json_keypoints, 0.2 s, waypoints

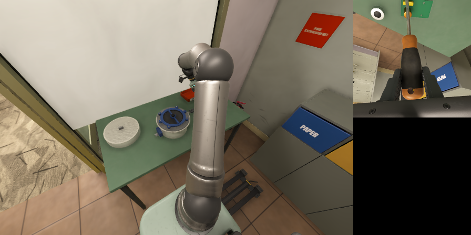R 448 -344 258, -45 -38 -81, 63 -77 1, 33. Base. Camera 1 110 723, 59 -34 -73, -50 -86 0
{"arm": {"points": [502.4, -299.2, 355.5, 431.8, -324.1, 258.1, 465.1, -364.8, 258.6]}, "base": [0.0, 0.0, 0.000]}

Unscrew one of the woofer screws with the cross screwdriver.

{"arm": {"points": [504.9, -257.1, 371.6, 430.9, -302.6, 285.7, 464.6, -334.4, 286.0]}}
